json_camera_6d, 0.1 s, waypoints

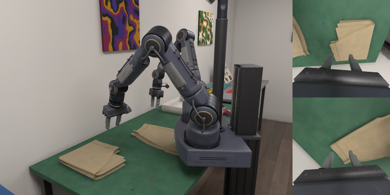R 60 61 1609, -10 98 18, 55 20 -81, 49. L -170 141 1149, -19 85 48, -75 18 -63, 49. Base. Camera 1416, -2 -97 -24
{"right": {"position": [0.060, 0.061, 1.609], "rotation": [0.827, -0.017, 0.563, 0.554, 0.205, -0.807], "gripper": 0.049}, "left": {"position": [-0.170, 0.141, 1.149], "rotation": [0.628, 0.486, -0.608, -0.753, 0.185, -0.631], "gripper": 0.049}, "base": [0.000, 0.000, 0.000]}

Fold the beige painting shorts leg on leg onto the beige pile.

{"right": {"position": [0.052, 0.072, 1.610], "rotation": [0.791, -0.071, 0.608, 0.609, 0.194, -0.769], "gripper": 0.049}, "left": {"position": [-0.159, 0.136, 1.203], "rotation": [0.488, 0.533, -0.691, -0.859, 0.155, -0.487], "gripper": 0.049}, "base": [-0.001, -0.001, 0.000]}
